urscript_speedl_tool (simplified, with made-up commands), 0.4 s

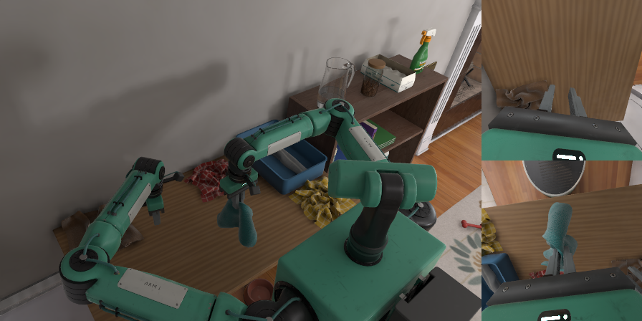R 27 920 839, 0 100 1, -78 1 -63, 8. L -238 997 839, -1 100 0, 35 0 -94, 29. Base. Camera 1158, 3 66 75, 100 -4 0

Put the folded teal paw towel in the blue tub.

right: speedl(in_tool([0.059, 0.133, 0.050, 0.00, 0.00, 0.00]), a=5)
right: rq_move(239)
left: speedl(in_tool([-0.001, 0.000, 0.000, 0.00, 0.00, 0.00]), a=5)
left: rq_move(189)
set_base([0.000, 0.000, 0.000])
